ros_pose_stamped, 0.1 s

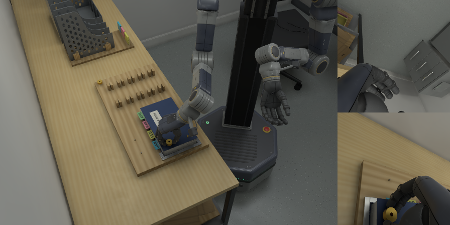R 527 -295 842, 0 0 -100, 15 -99 0, 19, tips 15 30 124, 23 64 125, 6 64 125, -10 41 57, -21 40 52. L 460 104 979, 94 34 2, -4 6 100, 30, tips 15 -24 124, 21 -69 126, 4 -69 125, -13 -70 122, -28 -72 109. Base. Camera 1238 -129 1843, -64 -15 -75, -18 98 -3
right_pose: {position: {x: 0.5266, y: -0.2954, z: 0.8422}, orientation: {x: -0.997, y: -0.075, z: 0.000, w: 0.002}}
right_gripper: {position: 0.0187}
right_thumb: {thumb_x: 0.0153, thumb_y: 0.0303, thumb_z: 0.1237}
right_index: {index_x: 0.0235, index_y: 0.0643, index_z: 0.1245}
right_middle: {middle_x: 0.0063, middle_y: 0.0636, middle_z: 0.1249}
right_ring: {ring_x: -0.0095, ring_y: 0.0413, ring_z: 0.0571}
right_little: {little_x: -0.0213, little_y: 0.0404, little_z: 0.0518}
left_pose: {position: {x: 0.4596, y: 0.1036, z: 0.9792}, orientation: {x: 0.382, y: 0.589, z: 0.570, w: 0.428}}
left_gripper: {position: 0.0298}
left_thumb: {thumb_x: 0.0152, thumb_y: -0.0242, thumb_z: 0.1245}
left_index: {index_x: 0.0210, index_y: -0.0690, index_z: 0.1256}
left_middle: {middle_x: 0.0040, middle_y: -0.0691, middle_z: 0.1253}
left_ring: {ring_x: -0.0125, ring_y: -0.0698, ring_z: 0.1217}
left_little: {little_x: -0.0276, little_y: -0.0716, little_z: 0.1090}
base: {forward: 0.0000, left: 0.0000, turn_left: 0.000}

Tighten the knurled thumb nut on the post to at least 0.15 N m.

right_pose: {position: {x: 0.5267, y: -0.2962, z: 0.8423}, orientation: {x: -0.997, y: -0.075, z: 0.002, w: -0.002}}
right_gripper: {position: 0.0220}
right_thumb: {thumb_x: 0.0155, thumb_y: 0.0299, thumb_z: 0.1235}
right_index: {index_x: 0.0235, index_y: 0.0673, index_z: 0.1245}
right_middle: {middle_x: 0.0063, middle_y: 0.0666, middle_z: 0.1249}
right_ring: {ring_x: -0.0097, ring_y: 0.0408, ring_z: 0.0573}
right_little: {little_x: -0.0210, little_y: 0.0404, little_z: 0.0518}
left_pose: {position: {x: 0.4598, y: 0.1034, z: 0.9793}, orientation: {x: 0.382, y: 0.588, z: 0.570, w: 0.428}}
left_gripper: {position: 0.0299}
left_thumb: {thumb_x: 0.0153, thumb_y: -0.0240, thumb_z: 0.1245}
left_index: {index_x: 0.0209, index_y: -0.0689, index_z: 0.1256}
left_middle: {middle_x: 0.0041, middle_y: -0.0692, middle_z: 0.1253}
left_ring: {ring_x: -0.0125, ring_y: -0.0695, ring_z: 0.1217}
left_little: {little_x: -0.0277, little_y: -0.0718, little_z: 0.1090}
base: {forward: -0.0001, left: 0.0000, turn_left: 0.000}
